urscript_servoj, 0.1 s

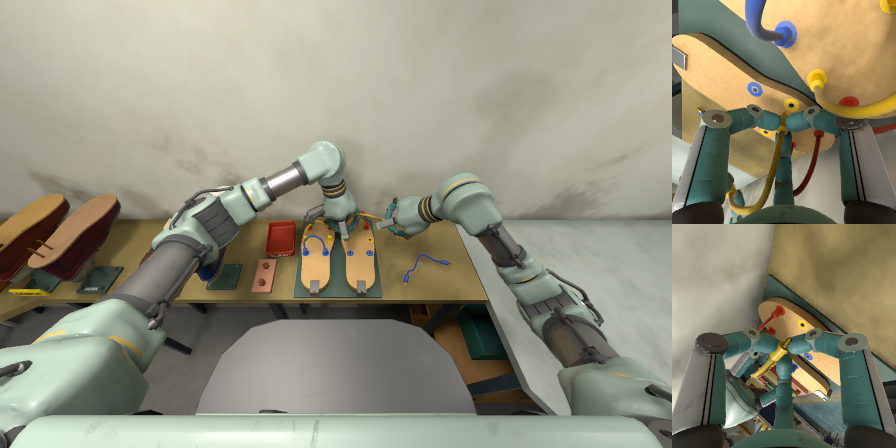R joints 39 35 -32 121 89 -107 -89, 517 -139 107, 43 43 -79, -90 17 -39, 13, tips 0 -16 132, 11 6 132, -13 8 132. L joints 69 10 -69 77 116 -114 -16, 518 -31 63, -13 -22 -97, 42 87 -26, 8, tips 0 11 131, 11 -6 132, -10 -6 131. Torso joints 369. Base. Head 0 49. Camera 105 -1 581, 66 0 -75, 0 -100 0
servoj([0.6744, 0.6151, -0.5522, 2.1039, 1.5523, -1.8668, -1.5538]) # right
rq_move(232) # right
set_thumb([0.000, -0.016, 0.132]) # right
set_index([0.011, 0.006, 0.132]) # right
set_middle([-0.013, 0.008, 0.132]) # right
servoj([1.2102, 0.1661, -1.2081, 1.3356, 2.0203, -1.9844, -0.2785]) # left
rq_move(241) # left
set_thumb([0.000, 0.011, 0.131]) # left
set_index([0.011, -0.006, 0.132]) # left
set_middle([-0.010, -0.006, 0.131]) # left
set_torso([0.369])
set_base([0.000, 0.000, 0.0000])
set_head([0.0008, 0.8493])

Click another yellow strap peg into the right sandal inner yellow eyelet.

rq_move(255) # right
set_thumb([0.000, -0.011, 0.129]) # right
set_index([0.011, 0.003, 0.130]) # right
set_middle([-0.011, 0.005, 0.130]) # right
servoj([1.2204, 0.1582, -1.2319, 1.3475, 1.9994, -1.9932, -0.2504]) # left
rq_move(255) # left
set_thumb([0.000, -0.002, 0.120]) # left
set_index([-0.009, 0.006, 0.113]) # left
set_middle([0.009, 0.004, 0.115]) # left
set_base([0.000, 0.000, -0.0001])
